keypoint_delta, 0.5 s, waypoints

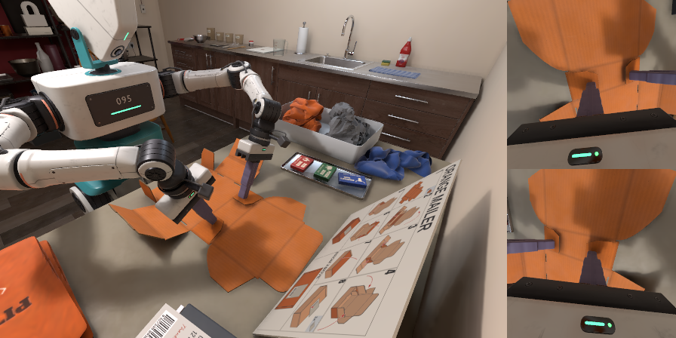R -104 468 439, 26 91 32, -57 41 -71, 0. L -19 470 545, -26 91 -32, -57 -41 -71, 0. Base. Camera 495, 1 57 82, 100 -2 0

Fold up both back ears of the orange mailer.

R498444502504502498482510478 L501445507497498498502502504
